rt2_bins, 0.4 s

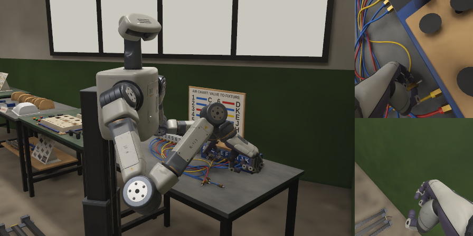R 499 -257 317, 0 0 -100, 100 0 0, 16, tips 17 25 106, 17 69 108, 6 44 74, -10 41 66, -22 40 60. L 344 601 35, 46 -21 -86, 74 -45 50, 1, tips 18 -35 106, 19 -57 106, 6 -45 63, -10 -43 56, -22 -41 51. Base. Camera 479 -1259 728, -19 96 -22, 98 20 0

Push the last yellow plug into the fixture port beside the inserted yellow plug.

0 128 128 128 128 128 128 212 128 128 128 128 128 128 128 128 128 128 128 128 128 128 128 136 139 124 127 129 130 255 128 128 128 128 128 128 128 128 128 128 128 128 128 128 128 128 128 128
